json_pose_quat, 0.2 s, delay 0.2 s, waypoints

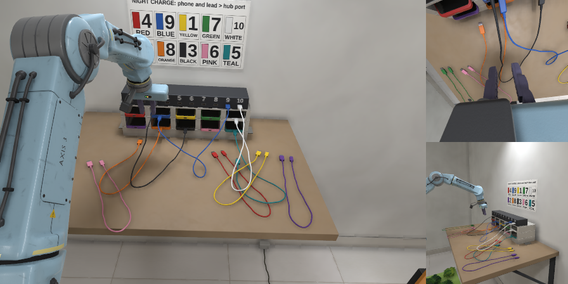R 688 219 178, 22 8 -97, 34 -94 0, 23. Camera 15 -242 609, 78 27 -56, 36 -93 5
{"arm": {"position": [0.688, 0.219, 0.178], "rotation": [0.021, -0.978, -0.170, -0.115], "gripper": 0.023}}

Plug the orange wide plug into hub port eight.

{"arm": {"position": [0.653, 0.244, 0.176], "rotation": [0.013, -0.983, -0.167, -0.071]}}
